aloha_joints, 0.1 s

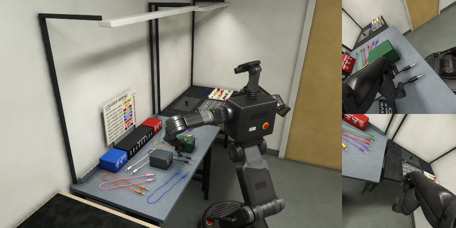R joints 41 50 -24 122 57 -91 24, 439 -238 1054, 0 0 -100, 94 34 0, 17, tips 17 25 106, 17 69 108, 6 44 75, -10 40 66, -22 39 60. L joints 64 107 -107 121 127 -31 -70, 191 377 876, -13 -12 -98, -67 75 -1, 16, tips 17 -25 106, 17 -69 108, 6 -43 74, -10 -40 66, -21 -39 59. Torso joints 356. Base. Camera -1244 1079 1947, 83 -36 -43, -40 -92 -1
[1.109, 1.871, -1.874, 2.104, 2.222, -0.543, -1.221, 0.17, 0.017, -0.025, 0.106, 0.017, -0.069, 0.108, 0.006, -0.043, 0.074, -0.010, -0.040, 0.066, -0.021, -0.039, 0.059, 0.708, 0.869, -0.412, 2.131, 0.990, -1.585, 0.415, 0.17, 0.017, 0.025, 0.106, 0.017, 0.069, 0.108, 0.006, 0.044, 0.075, -0.010, 0.040, 0.066, -0.022, 0.039, 0.060, 0.356, 0.000, 0.000, 0.000]

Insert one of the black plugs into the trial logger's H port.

[1.110, 1.868, -1.896, 2.097, 2.232, -0.530, -1.247, 0.17, 0.017, -0.025, 0.106, 0.017, -0.069, 0.108, 0.006, -0.043, 0.075, -0.010, -0.040, 0.066, -0.021, -0.039, 0.060, 0.708, 0.869, -0.412, 2.131, 0.990, -1.585, 0.415, 0.17, 0.017, 0.025, 0.106, 0.017, 0.069, 0.108, 0.006, 0.044, 0.075, -0.010, 0.040, 0.066, -0.021, 0.040, 0.059, 0.356, 0.000, 0.000, 0.000]
